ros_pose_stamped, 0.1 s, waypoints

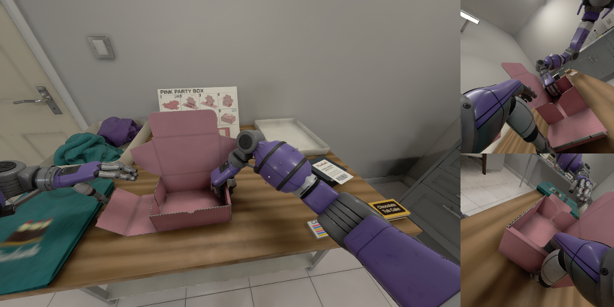R 548 -42 22, 1 -12 -99, -4 99 -12, 4, tips 16 37 123, 21 56 125, 4 56 124, -12 56 121. L 547 282 102, 13 -56 -82, -19 80 -58, 96, tips 15 13 123, 22 -106 124, 4 -106 125, -12 -107 122. Base. Camera 190 -11 463, 80 -11 -59, -13 -99 0
right_pose: {position: {x: 0.5477, y: -0.0422, z: 0.0221}, orientation: {x: -0.019, y: 0.998, z: -0.059, w: 0.003}}
right_gripper: {position: 0.0038}
right_thumb: {thumb_x: 0.0156, thumb_y: 0.0370, thumb_z: 0.1233}
right_index: {index_x: 0.0206, index_y: 0.0556, index_z: 0.1252}
right_middle: {middle_x: 0.0037, middle_y: 0.0560, middle_z: 0.1242}
right_ring: {ring_x: -0.0121, ring_y: 0.0558, ring_z: 0.1215}
left_pose: {position: {x: 0.5468, y: 0.2823, z: 0.1024}, orientation: {x: -0.111, y: 0.947, z: -0.300, w: 0.034}}
left_gripper: {position: 0.0960}
left_thumb: {thumb_x: 0.0151, thumb_y: 0.0133, thumb_z: 0.1226}
left_index: {index_x: 0.0215, index_y: -0.1057, index_z: 0.1237}
left_middle: {middle_x: 0.0041, middle_y: -0.1065, middle_z: 0.1253}
left_ring: {ring_x: -0.0121, ring_y: -0.1068, ring_z: 0.1221}
base: {forward: 0.0000, left: 0.0000, turn_left: 0.000}

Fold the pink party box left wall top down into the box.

right_pose: {position: {x: 0.5483, y: -0.0431, z: 0.0157}, orientation: {x: -0.019, y: 0.998, z: -0.061, w: 0.002}}
right_gripper: {position: 0.0000}
right_thumb: {thumb_x: 0.0157, thumb_y: 0.0621, thumb_z: 0.1122}
right_index: {index_x: 0.0198, index_y: 0.0404, index_z: 0.1190}
right_middle: {middle_x: 0.0044, middle_y: 0.0504, middle_z: 0.1222}
right_ring: {ring_x: -0.0119, ring_y: 0.0530, ring_z: 0.1205}
left_pose: {position: {x: 0.5429, y: 0.2489, z: 0.0547}, orientation: {x: -0.059, y: 0.931, z: -0.359, w: 0.023}}
left_thumb: {thumb_x: 0.0154, thumb_y: 0.0125, thumb_z: 0.1230}
left_middle: {middle_x: 0.0039, middle_y: -0.1062, middle_z: 0.1257}
left_ring: {ring_x: -0.0121, ring_y: -0.1064, ring_z: 0.1220}
base: {forward: 0.0001, left: 0.0002, turn_left: 0.000}
